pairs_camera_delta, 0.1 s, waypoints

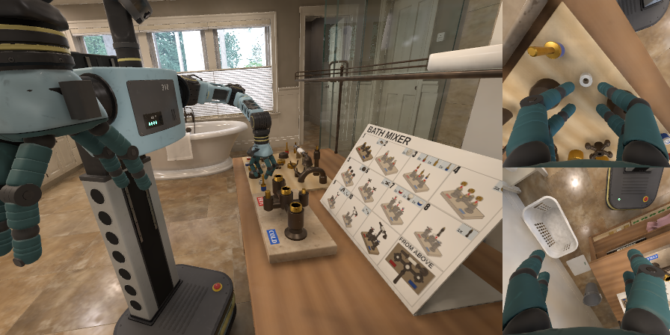R -179 40 243, 7 93 36, 29 -36 89, 112, tips 19 -66 131, 19 66 131, -19 66 131, -19 -66 131. L 51 25 945, 7 93 36, -80 -16 58, 31, tips 19 23 131, 19 -24 131, -19 -24 131, -19 23 131. Base. Camera 416, -7 -93 -36

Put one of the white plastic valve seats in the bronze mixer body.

R: position x=+0 y=+0 z=+0 | L: position x=+1 y=+18 z=+7 rotation rx=+0.0 ry=+0.3 rz=+0.1 grip=+1 thumb thumb_x=+0 thumb_y=+0 thumb_z=+0 index index_x=+0 index_y=+0 index_z=+0 middle middle_x=+0 middle_y=+0 middle_z=+0 ring ring_x=+0 ring_y=+0 ring_z=+0 | base forward=+0 left=+0 turn_left=+0.0
